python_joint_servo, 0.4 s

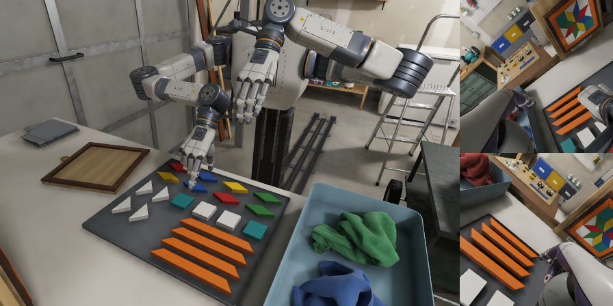R joints 77 21 -83 103 38 -84 77, 578 7 154, 8 1 -100, 99 7 8, 72, tips 15 -12 123, 16 106 124, 6 44 75, -10 40 67, -21 39 59. L joints 101 38 -73 112 72 -98 70, 525 113 360, 0 0 -100, -100 0 0, 96, tips 15 12 123, 21 -106 124, 4 -106 125, -13 -107 122, -28 -104 102. Torso joints 687. Base. Camera 1102 347 608, -77 -37 -52, -45 89 3
right.servo_j([1.343, 0.370, -1.446, 1.796, 0.666, -1.475, 1.343])
right.gripper.move(0.072)
right.move_thumb(0.015, -0.012, 0.123)
right.move_index(0.016, 0.106, 0.124)
right.move_middle(0.006, 0.044, 0.075)
right.move_ring(-0.010, 0.040, 0.067)
right.move_little(-0.021, 0.039, 0.059)
left.servo_j([1.771, 0.665, -1.274, 1.961, 1.253, -1.709, 1.221])
left.gripper.move(0.096)
left.move_thumb(0.015, 0.012, 0.123)
left.move_index(0.021, -0.106, 0.124)
left.move_middle(0.004, -0.106, 0.125)
left.move_ring(-0.013, -0.107, 0.122)
left.move_little(-0.028, -0.104, 0.102)
torso.move(0.687)
base.move(0.000, 0.000, 0.000)

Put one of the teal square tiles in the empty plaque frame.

right.servo_j([1.375, 0.332, -1.462, 1.771, 0.761, -1.553, 1.416])
right.move_little(-0.022, 0.038, 0.060)
left.servo_j([1.772, 0.664, -1.273, 1.959, 1.254, -1.709, 1.221])
torso.move(0.686)
